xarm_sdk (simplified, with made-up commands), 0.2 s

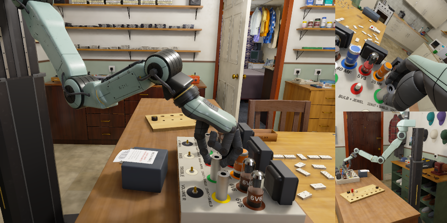R 778 -92 116, 5 1 -100, 99 13 5, 21, tips 19 35 149, 32 76 150, 8 75 150, -14 52 67. Base. Camera 863 -609 388, -38 88 -29, 92 40 1
arm.set_servo_cartesian([778.2, -92.4, 116.2, 177.0, 0.1, 97.6])
arm.set_gripper_position(156)
arm.move_thumb(19.4, 35.2, 148.9)
arm.move_index(31.5, 76.0, 150.2)
arm.move_middle(8.4, 74.9, 149.8)
arm.move_ring(-13.9, 51.8, 66.9)
base.move(0.0, 0.0, 0.0)

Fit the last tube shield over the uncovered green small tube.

arm.set_servo_cartesian([778.3, -92.4, 122.1, 177.0, 0.1, 97.6])
arm.set_gripper_position(204)
arm.move_thumb(19.4, 31.2, 148.9)
arm.move_index(31.5, 81.0, 150.2)
arm.move_middle(8.4, 80.9, 149.8)
arm.move_ring(-13.9, 51.8, 67.9)
